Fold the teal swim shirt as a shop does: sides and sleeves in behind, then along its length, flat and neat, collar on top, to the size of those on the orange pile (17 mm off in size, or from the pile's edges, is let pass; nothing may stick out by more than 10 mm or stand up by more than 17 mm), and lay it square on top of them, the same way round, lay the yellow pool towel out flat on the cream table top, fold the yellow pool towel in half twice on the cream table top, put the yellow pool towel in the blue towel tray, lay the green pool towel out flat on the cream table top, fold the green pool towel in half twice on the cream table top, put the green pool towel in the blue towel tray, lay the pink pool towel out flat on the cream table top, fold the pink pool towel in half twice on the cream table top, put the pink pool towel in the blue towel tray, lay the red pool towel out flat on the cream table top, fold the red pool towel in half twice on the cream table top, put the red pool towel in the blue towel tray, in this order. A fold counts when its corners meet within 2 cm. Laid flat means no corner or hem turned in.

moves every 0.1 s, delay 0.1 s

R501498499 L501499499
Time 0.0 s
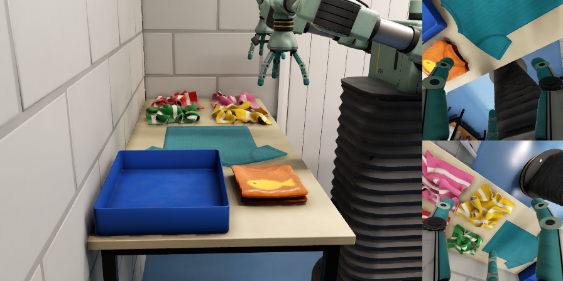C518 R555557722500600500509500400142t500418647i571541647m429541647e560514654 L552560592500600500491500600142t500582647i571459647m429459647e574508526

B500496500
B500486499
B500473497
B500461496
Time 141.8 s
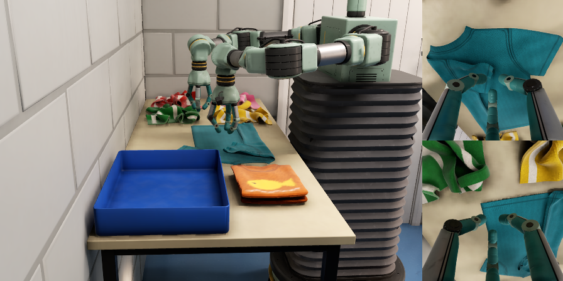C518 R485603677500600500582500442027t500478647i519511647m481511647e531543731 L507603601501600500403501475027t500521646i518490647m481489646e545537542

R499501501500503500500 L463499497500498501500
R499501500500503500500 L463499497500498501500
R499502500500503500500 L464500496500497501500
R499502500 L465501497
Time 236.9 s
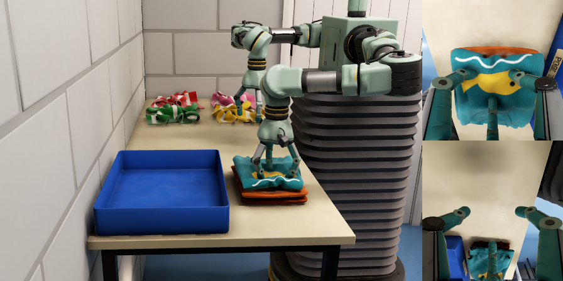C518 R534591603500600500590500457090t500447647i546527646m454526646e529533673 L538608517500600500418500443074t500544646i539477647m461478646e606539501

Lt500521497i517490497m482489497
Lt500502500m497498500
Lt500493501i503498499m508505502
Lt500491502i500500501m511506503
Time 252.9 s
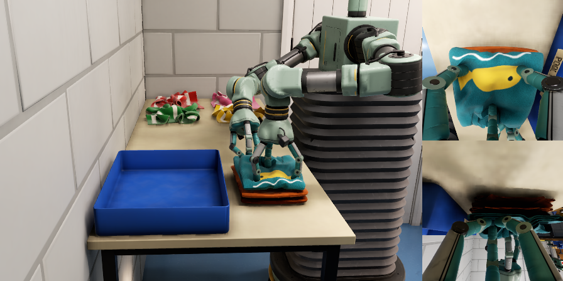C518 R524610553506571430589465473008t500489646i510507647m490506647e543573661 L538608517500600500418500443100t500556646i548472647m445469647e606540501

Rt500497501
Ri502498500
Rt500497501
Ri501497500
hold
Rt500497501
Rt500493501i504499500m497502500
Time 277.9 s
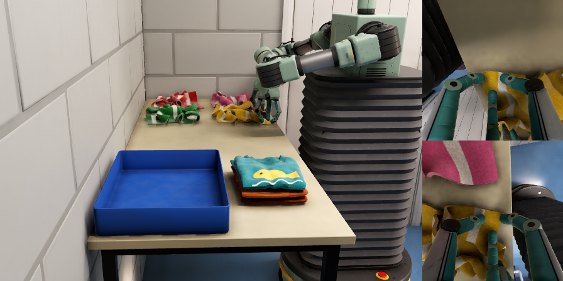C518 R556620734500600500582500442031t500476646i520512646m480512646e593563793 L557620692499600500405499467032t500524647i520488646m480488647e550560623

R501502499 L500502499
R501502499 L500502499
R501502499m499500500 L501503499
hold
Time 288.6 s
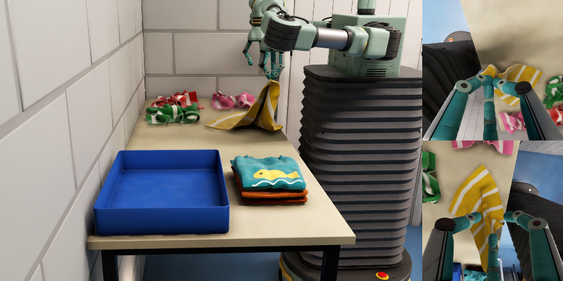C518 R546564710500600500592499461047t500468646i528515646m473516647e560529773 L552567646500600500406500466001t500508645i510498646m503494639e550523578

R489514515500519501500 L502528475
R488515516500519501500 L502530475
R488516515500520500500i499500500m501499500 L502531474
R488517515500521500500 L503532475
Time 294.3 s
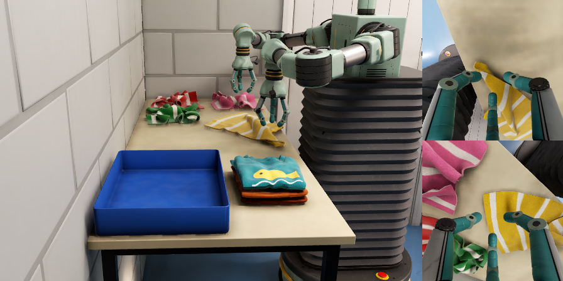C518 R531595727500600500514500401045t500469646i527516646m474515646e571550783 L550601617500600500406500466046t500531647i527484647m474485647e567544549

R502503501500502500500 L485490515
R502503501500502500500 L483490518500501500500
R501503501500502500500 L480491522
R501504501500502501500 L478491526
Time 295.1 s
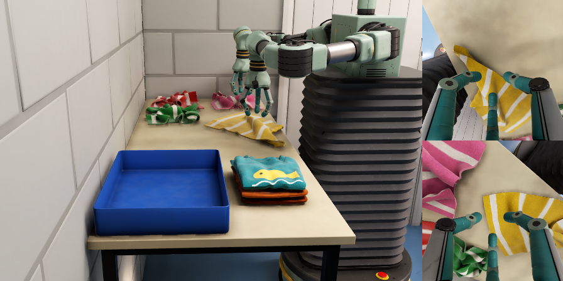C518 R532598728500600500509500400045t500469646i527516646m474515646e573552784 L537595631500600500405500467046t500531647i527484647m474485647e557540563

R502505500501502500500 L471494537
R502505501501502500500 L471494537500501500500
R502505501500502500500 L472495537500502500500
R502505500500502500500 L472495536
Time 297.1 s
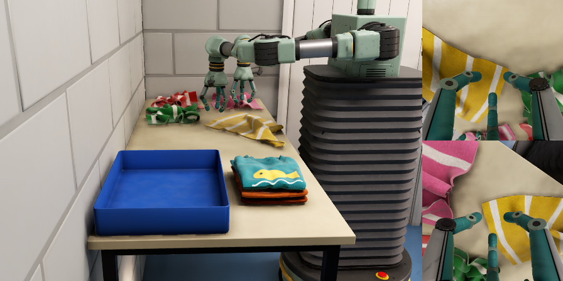C518 R533607730500600500500500400045t500469646i527516646m474515646e575557785 L501604677498600502403498474046t500531647i527484647m474485647e546541619

L492510511501500502500
R501501499500501500500 L494508510
R501500499 L497505506
hold
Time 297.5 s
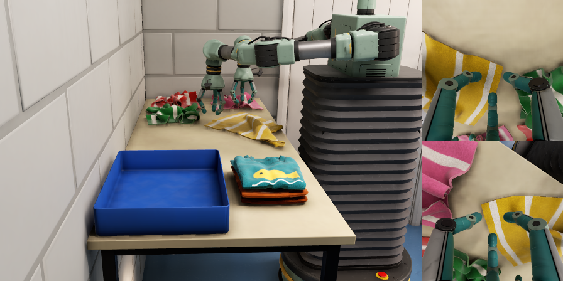C518 R533608730500600500499500400045t500469646i527516646m474515646e576558785 L498608681496600503403497474046t500531647i527484647m474485647e547543626

hold
L501499499
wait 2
R501503499 L502503500
R501507499 L503507501
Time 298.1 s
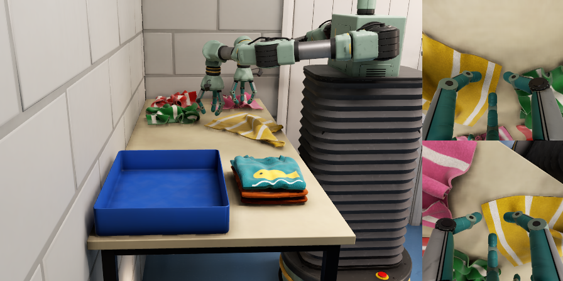C518 R533608729500600500498500400045t500469646i527516646m474515646e576558785 L497608682496600503404497474046t500531647i527484647m474485647e548544628

R501513499 L503513501
R501517498 L504517502500500499500
R502520498 L504520502
R502521498 L504521503
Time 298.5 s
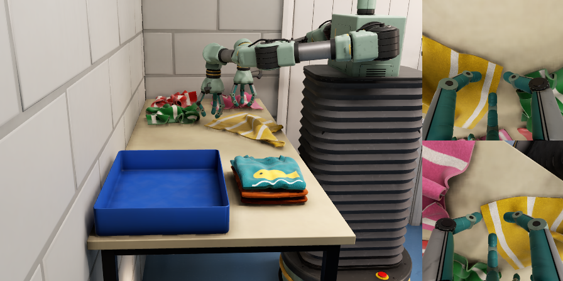C518 R533612729500600500498500400045t500469646i527516646m474515646e576560784 L498612682496600503404497474046t500531647i527484647m474485647e548546629

R502519498 L504519502
R502515498 L504515501499500500500
R501510498 L503509500
hold
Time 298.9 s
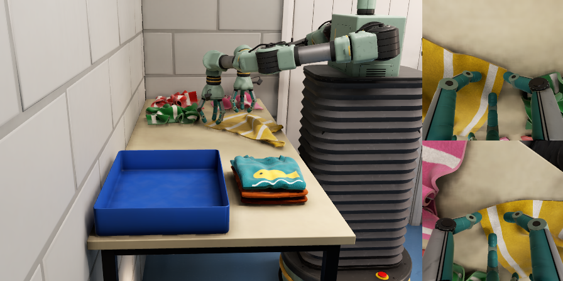C518 R533618729500600500498500400045t500469646i527516646m474515646e577563784 L499619684497600502403498474046t500531647i527484647m474485647e550550632

L502501499500500500500
hold
hold
hold
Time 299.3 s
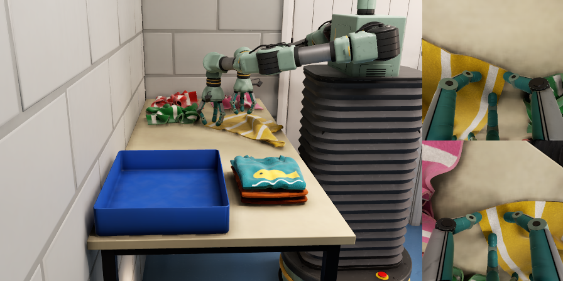C518 R533620729500600500498500400045t500469646i527516646m474515646e578564783 L499620684497600502403498474046t500531647i527484647m474485647e550550633

hold
hold
L503498498
hold
L503497497
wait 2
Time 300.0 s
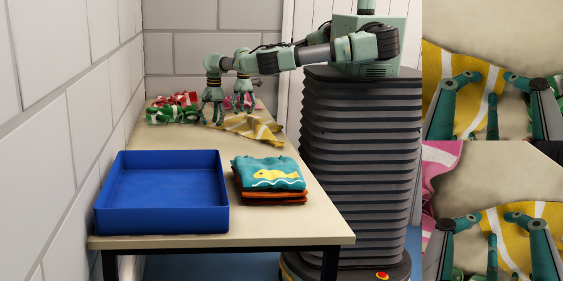C518 R533620729500600500498500400045t500469646i527516646m474515646e578564783 L499620684497600502403498474046t500531647i527484647m474485647e550550632

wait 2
L502499499
R501500499 L502501499
R501501499 L502502499
R501502499 L502502499
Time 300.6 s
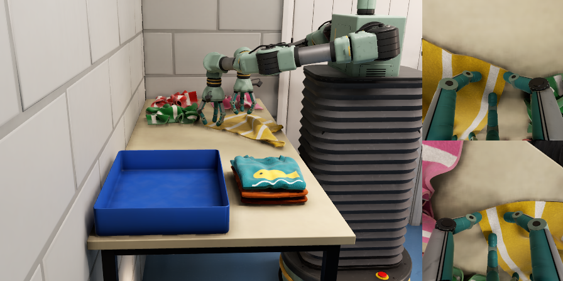C518 R533620729500600500498500400045t500469646i527516646m474515646e578564783 L499620684497600502403498474046t500531647i527484647m474485647e550550632

R502502499 L502502499
R502502499 L502502499
R501502499 L502503498i499501500
R501502499
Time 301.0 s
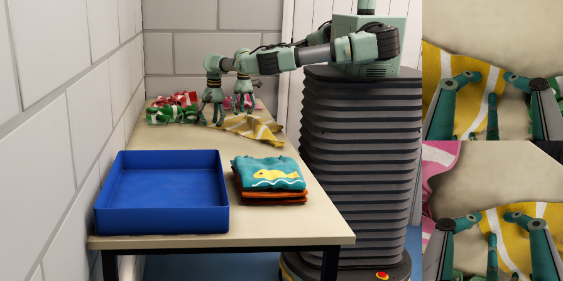C518 R533621729500600500498500400045t500469646i526515646m473515646e578565783 L499621684497600502403498474046t500531647i527484647m474485647e550551633

hold
L501502499i500501500
Ri500500501
Rm500501501 Lm500499499
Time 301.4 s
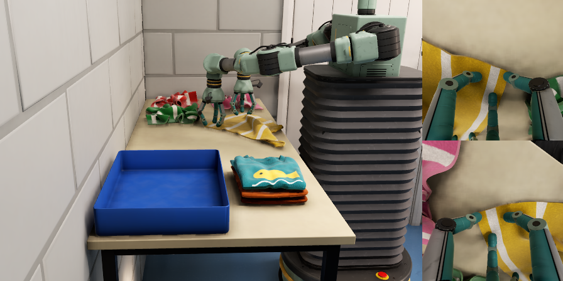C518 R533621729500600500498500400045t500469646i527515646m474515646e578565783 L499621683497600502403498474045t500531647i526485646m473485647e550551633

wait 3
R501501500
Rt500501501 Li500501501m500500501
hold
R501501500501500500500m500502500 Lm501500501
hold
hold
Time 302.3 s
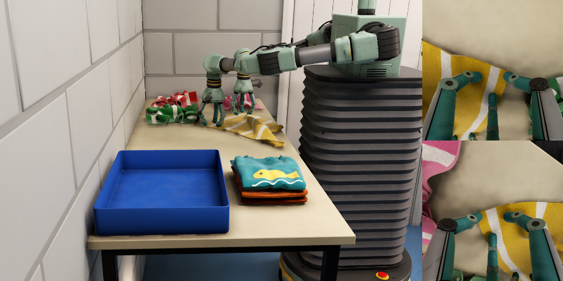C518 R533621729500600500498500400045t500470647i526515647m474515647e578565783 L499621683497600502403498474045t500530647i526485646m473485647e550551633

hold
R501501498t500507499i495497500m504498500 Lt500495500i496503500m505502500
L502502499
R501502497m504497500 L503501499t500495500m505503500
R501501497500500500500t500505500i495497500m504497500 L503501499t500495500i496502500m505503500
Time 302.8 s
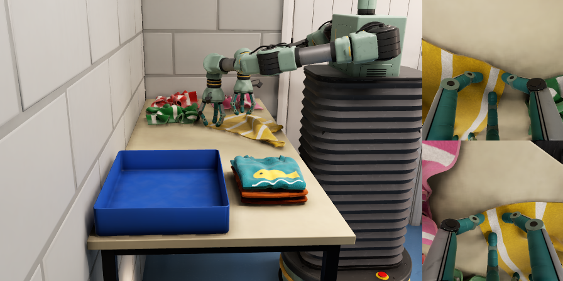C518 R533621729500600500498500400037t500476647i523513647m476514646e578565783 L499621684497600502403498474038t500526647i524487646m477486647e550551633

R502501497t500505500i495498500m504498500 L503501499t500495500m505503500
R502501497i495498500m504498500 L503501500t500495500i496501501m505503500
Rt500505500i495498500m504498500 L504502500t500495500i496501501m505503500
R501501498t500505500i496498500m504498500 Lt500495500i496501501m505503500
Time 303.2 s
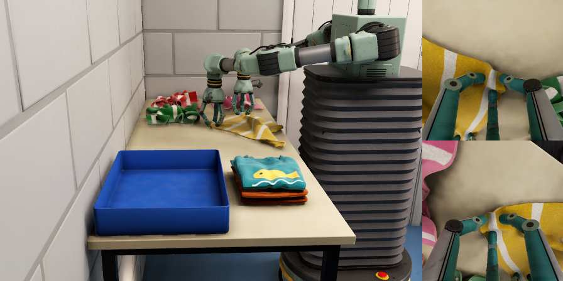C518 R533621728500600500498500400027t500481646i519510646m479511646e577565783 L499621684497600502403498474029t500521647i521489646m481489647e550551633

R501501498t500505500i496498500m504498500 L504501499t500495500i496502500m506503500
Rt500505500i496498500m504498500 Lt500495500i495502500m506503499
Rt500505500i496498500m504498500 L502502498t500495500m506503499
R502502499t500505500i496498500m505498500 Lt500495500i496502500m506503499
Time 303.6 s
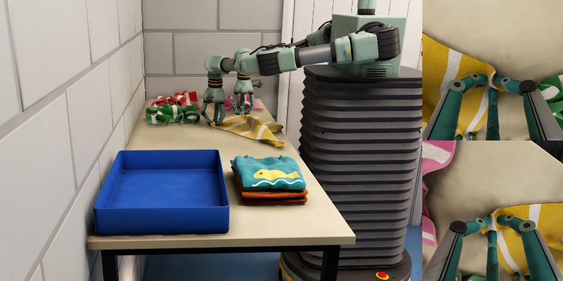C518 R533621727500600500498500400018t500486647i515508646m482510647e577565782 L500621684497600502403498474018t500515647i516491646m484492647e550551632

Rt500506500i496498500 Lt500495500i496502500m504501499
Rt500506499i496498500m503499499 L501501497t500495500i496502500m502500499
R502502500t500507499i496497500m501500499 Lt500494500i495502500m501500499
Rt500503499i499499500m502499499 Lt500494499
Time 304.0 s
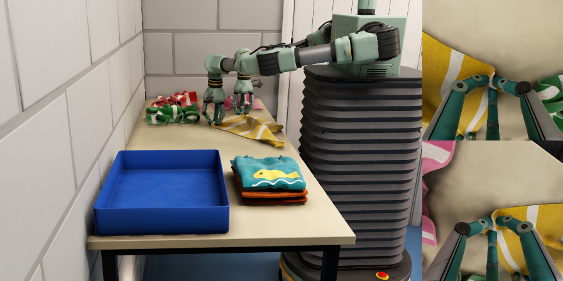C518 R533621727499600500498500400013t500490648i512508647m483509647e577565782 L500621684497600502403498474013t500510647i513492647m485492647e550551632

R502501500t500515492i484490490m518490491 Lt500493499i499501499
Rt500526482i470481475m533481477 Lt500491495i491506495m510506495
Rt500534473i462477462m540477464 Lt500479487i475515483m526515483
Rt500532474i463477463m536478466 Lt500469476i464523467m538523467
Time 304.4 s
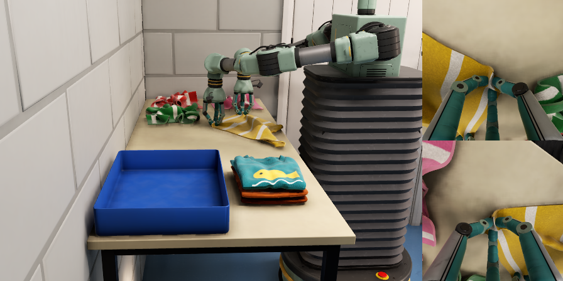C518 R533621727500600500498500400007t500493647i510507646m488508645e577565782 L500621684497600502403498474010t500507647i512491647m486491647e550551632

Rt500532475i464477464 Lt500467474i462525463m538524464
Rm535479467
Lt500469475i464524464
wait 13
R502497499 L502495497
R502492498 L502490497499499499500
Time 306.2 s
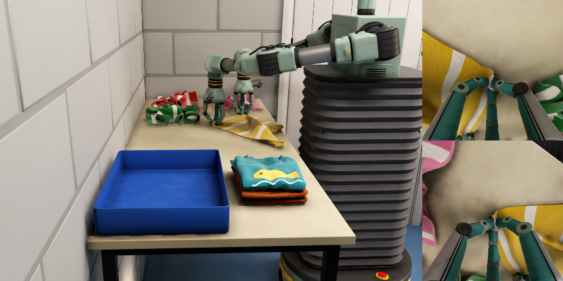C518 R533621727499600500498500400006t500494646i510508645m489508645e577565782 L500621684497600502403498474005t500505646i509491646m490492645e550551632

R501487496501499499500 L503484496498499499500
R501482495 L504479496498498498500
R501479494 L506475496
R502476493500499500500 L507473495499498499500m535522466
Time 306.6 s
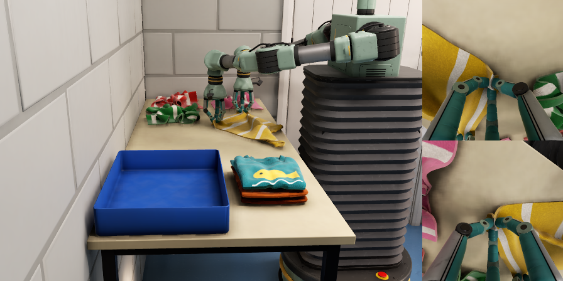C518 R533617726500600500499500400005t500494646i510508645m490507645e576564782 L501617684499600501404499473005t500505646i509492646m490492645e549549631

R503474491500498500500 L509472493499498500500
R503473490m534479468 L510470490500497500500
R504471489500497500500 L512469487500496500500
R505470488500497500500 L513468484500496500500
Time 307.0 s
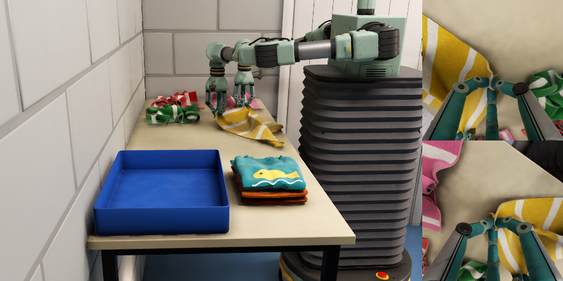C518 R533610724500600500501500400005t500493646i510508645m490507645e573560781 L503609682499600500404499471005t500506646i509492646m490492645e547544627

R506468487500496500500 L515467481500496500500
R507467487500496500500 L516466478500496500500
R508466486500495500500 L517466477500496499500
R509465484501495500500 L517466476500495499500
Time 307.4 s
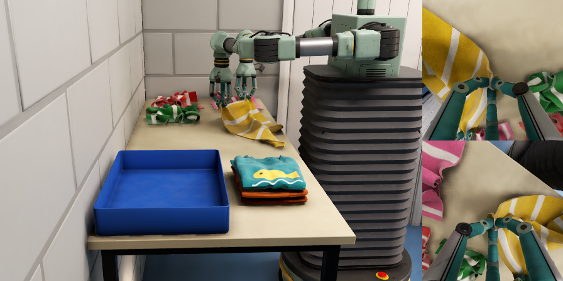C518 R535600720500600500505500400005t500493646i509508645m490507645e569555780 L507598676499600500406499467005t500506646i509492646m490492645e545538617

R509465482501495499500e483474490 L519466476500495499500
R510465481500494499500 L520465475500494500500
R509464480500494500500 L522465474500494500500
R510463479500493500500 L523465473500493500500
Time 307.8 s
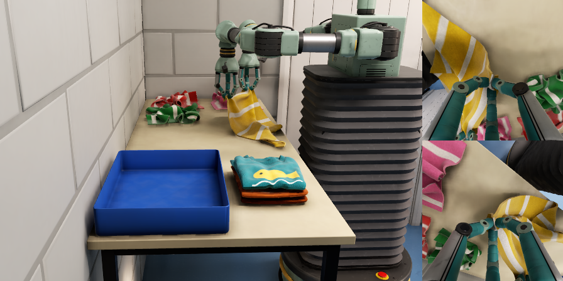C518 R537589714500600500511500401005t500493646i509508645m490507645e564548777 L513588669499600500408499461005t500506646i509492646m490492645e545532607

R511463478500493500500 L524465473500493499500
R511463477500493500500e483473482 L524465472500493499500
R511463475500492500500e483469481 L525465471500492499500e506485469
R512462474500492500500 L526465470500492500500
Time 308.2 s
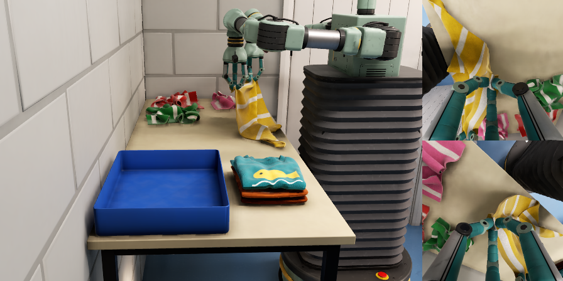C518 R540578708500600500519500402005t500493646i509508645m489507644e559541772 L520577660499600500411500454005t500506646i510492646m490492645e546526596

R513462474500491500500 L527465469499492500500
R513463473500491500500 L527465469499492500500
R513464473500491500500 L528465468500492499500
R513464473500491499500 L528465468500492499500
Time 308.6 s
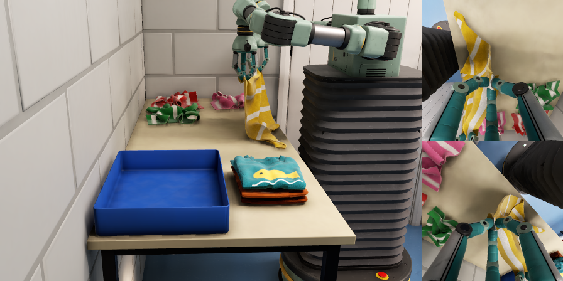C518 R544567699500600500528500404005t500493646i509508645m489506644e554531766 L528566651499600500415499447005t500506646i510492646m490492645e548520586

R513464472500491499500 L528466468500493499500
R514464472500491500500 L527466469500493500500
R514465472500492500500 L527467470500494500500
R514466473500492500500 L527467470500494500500
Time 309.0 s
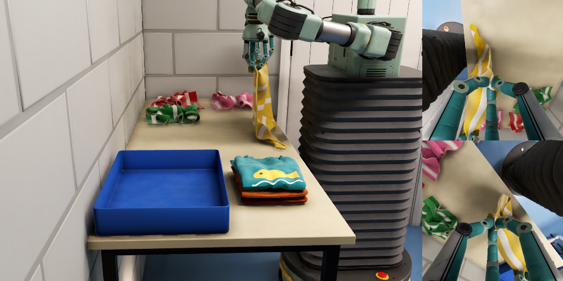C518 R548556691500600501537500407005t500493646i509508645m489506644e550522757 L536556641499600500420500440005t500506646i510492646m490492645e552514576

R515467474500492500500e495469473 L526467471499494500500
R515467474500492500500 L526468471499494499500
R515468474500492500500 L526468472499494499500
R514469474500492500500 L526469472500494499500
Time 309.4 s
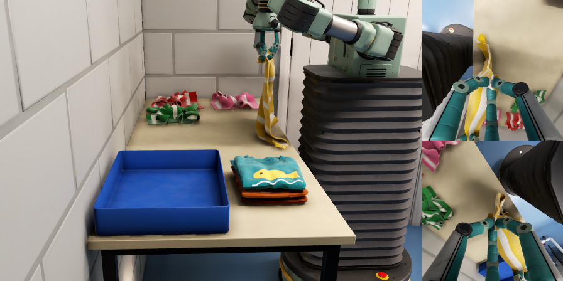C518 R552545682500600501545501411005t500493646i509508645m489506644e547513748 L544546631499600500424499435005t500506646i510492646m491491645e558508567

R514470475500492500500 L525470473500495500500
R514471475499492500500 L524471474500495500500
R514473476499492500500 L524472475500495500500
R514474477499493500500 L523473476500495500500
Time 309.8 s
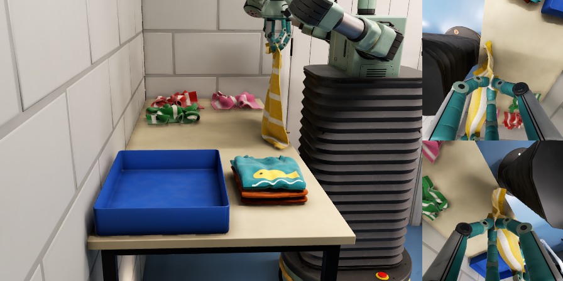C518 R556536674500600501553500415005t500493646i508509645m489506644e547504739 L552537623499600500428500431005t500506646i510492646m491491645e564502560

R514475478500493500500 L522475477500496500500
R513476479500493500500 L521476478500496500500
R513477480500493500500 L520477479
R512479481500494500500 L519478480499497499500
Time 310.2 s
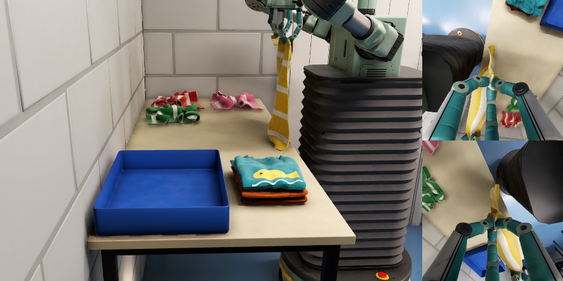C518 R560529667500600501559500420005t500493646i508509645m489505644e548498730 L558529615499600500431500427005t500506646i510493646m491491645e572498553

R511480482500494500500e509478484 L518479482499497499500e523485486
R511482484500495500500e509479486 L517481484499497499500e523486487
R510484485500495500500 L516482485500497500500
R510485487500496500500 L515484487500497500500
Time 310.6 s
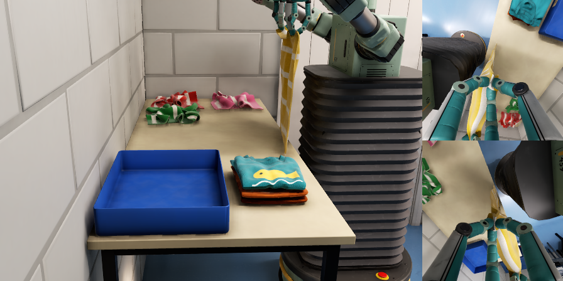C518 R563523661500600501564501424005t500493646i508509645m489505644e550491724 L563523609500600500434500425005t500506646i510493646m491491645e579493548

R508487488499496500500 L513486488
R507489490499497500500 L511488490499498500500
R505492494 Le511493495
L505495498
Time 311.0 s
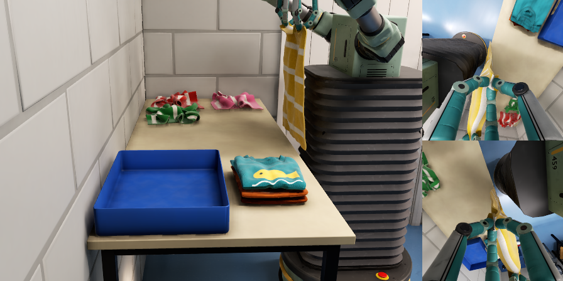C518 R565519656500600501567500426005t500493646i508509645m489505644e552487720 L567519604500600500435500424005t500506646i510493646m491491645e584491545

R502497501500499500500
L502498501
hold
hold
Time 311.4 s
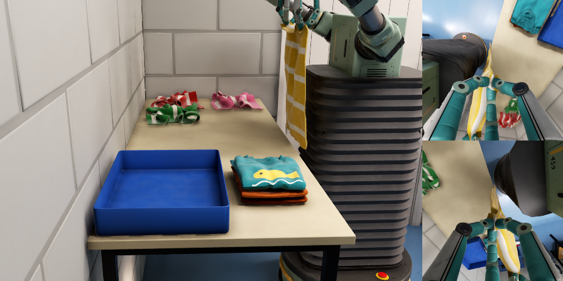C518 R565518656500600501568500427005t500493646i508509645m489505644e552486719 L568518604500600499436499423005t500506646i510493646m491491645e586489544

R502499501
hold
L501499502
L500499504
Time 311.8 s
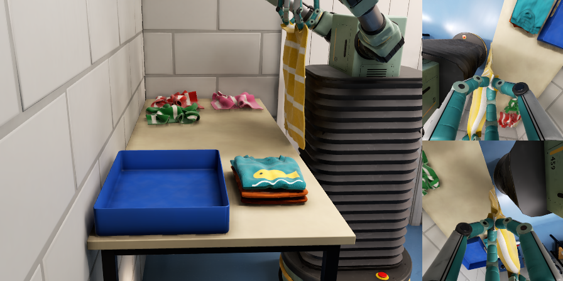C518 R565518656500600501568500427005t500493646i508509645m489505644e552486719 L568518604500600499436499423005t500506646i510493646m491491645e586489544

hold
hold
hold
hold
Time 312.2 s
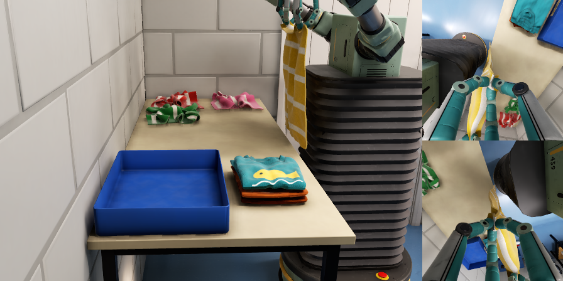C518 R565518656500600501568500427005t500493646i508509645m489505644e552486719 L567518605500600499436499423005t500506646i510493646m491491645e586489545

hold
hold
hold
hold
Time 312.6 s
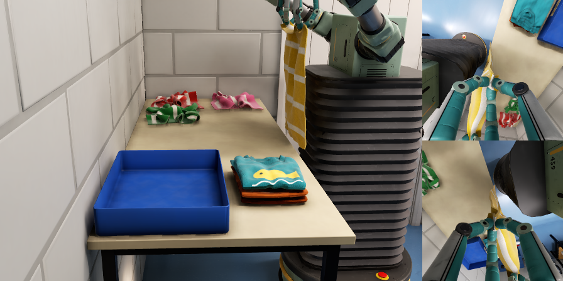C518 R565518656500600501568500427005t500493646i508509645m489505644e552486719 L567518605500600499436499423005t500506646i510493646m491491645e586489545

hold
hold
hold
hold
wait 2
